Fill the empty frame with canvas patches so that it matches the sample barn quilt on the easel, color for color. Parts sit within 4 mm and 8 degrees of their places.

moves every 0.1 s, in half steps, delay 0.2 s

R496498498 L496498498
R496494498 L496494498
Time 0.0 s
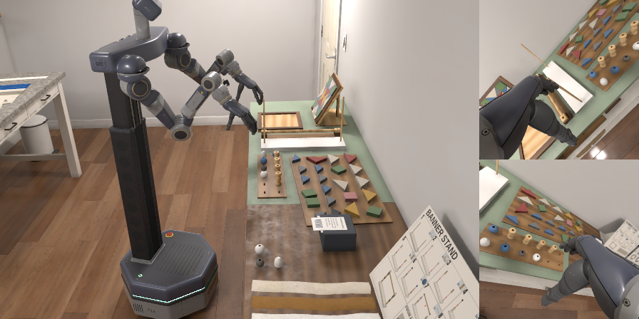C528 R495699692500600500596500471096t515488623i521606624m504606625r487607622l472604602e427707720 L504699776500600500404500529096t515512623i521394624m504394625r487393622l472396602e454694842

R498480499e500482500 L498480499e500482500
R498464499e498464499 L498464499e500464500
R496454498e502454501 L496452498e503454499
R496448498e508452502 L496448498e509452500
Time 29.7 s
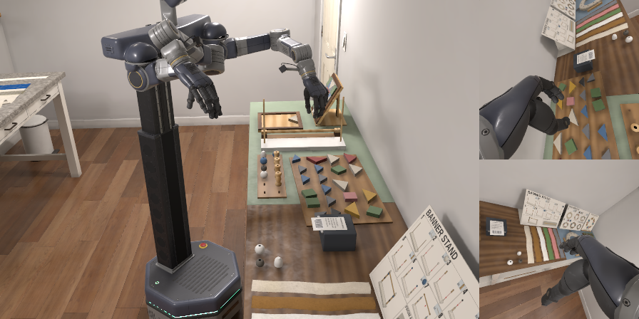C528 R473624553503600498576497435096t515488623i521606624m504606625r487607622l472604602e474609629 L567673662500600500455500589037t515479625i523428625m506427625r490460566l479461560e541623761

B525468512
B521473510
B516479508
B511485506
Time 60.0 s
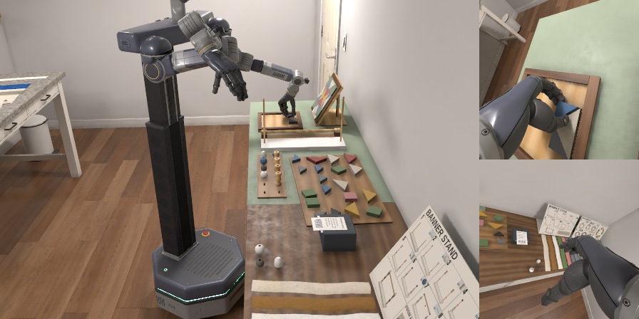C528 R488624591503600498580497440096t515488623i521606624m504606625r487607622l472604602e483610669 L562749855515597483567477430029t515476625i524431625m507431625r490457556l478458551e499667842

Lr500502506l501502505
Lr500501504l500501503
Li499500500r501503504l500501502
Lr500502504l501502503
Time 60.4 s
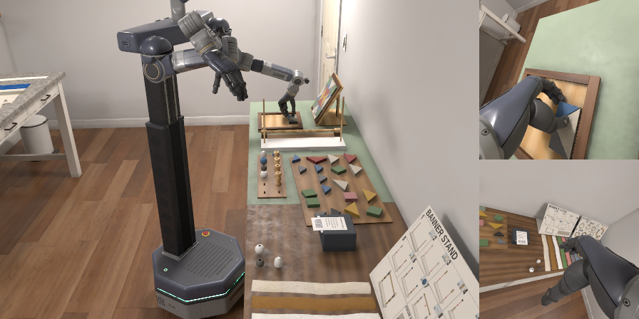C528 R488624591503600498580497440096t515488623i521606624m504606625r487607622l472604602e483610669 L562749855515597483567477430030t515476625i524431625m507431625r490459561l478460555e499667842

hold
Lr500500502
L498488499t500508500i500492500m500492500r500499501l500500501
L498468499t500510500i500490500m500490500r500499501l500499501
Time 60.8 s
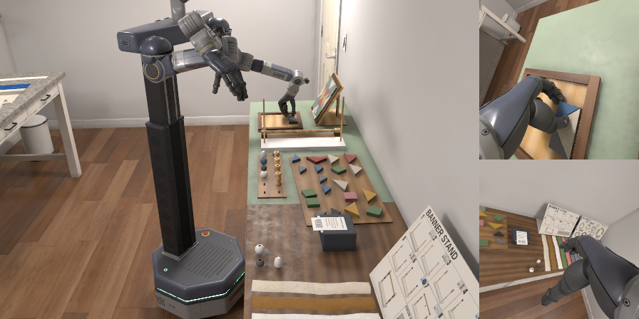C528 R488624591503600498580497440096t515488623i521606624m504606625r487607622l472604602e483610669 L562749855515597483567477430030t515476625i523431625m507431625r490461565l479462558e499667842

L498448499505510503500r500499501e496474516
L498434499512526508500l500499501e499462520
L499424497515538510500e501458521
L499416497515546510500e497452523
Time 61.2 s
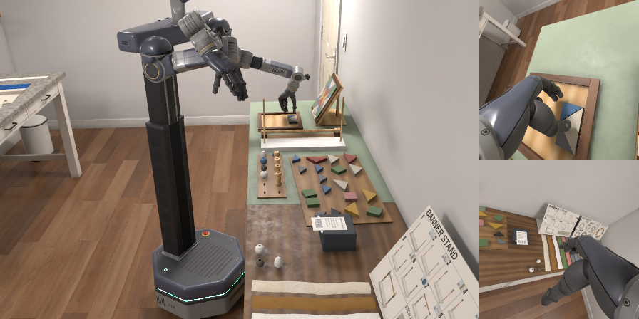C528 R488624592503600498580497440096t515488623i521606624m504606625r487607622l472604602e483610669 L562739855511598486561482423049t515486625i523421625m507421625r490460566l479461559e498662846

L499410497517550511500e494446524
L500408496519552507500e493442523
L501408494513550505500e484442523
L505410494506550501500e477440522
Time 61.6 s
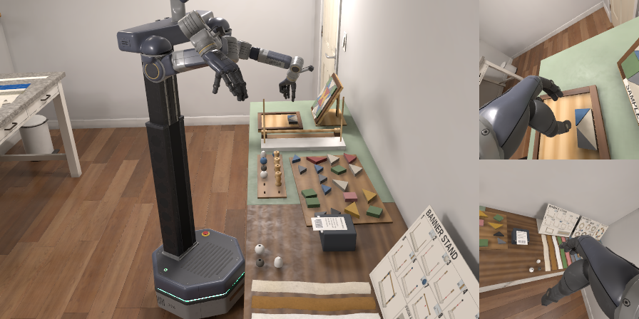C528 R488624591503600498580497440096t515488623i521606624m504606625r487607622l472604602e483610669 L563719854501600498528498404050t515486625i523421625m507421625r490460566l478461559e496650851

L514414489502550501500
L525418481500550500500
L541430474498550499500
L556448466500550500500e520466497
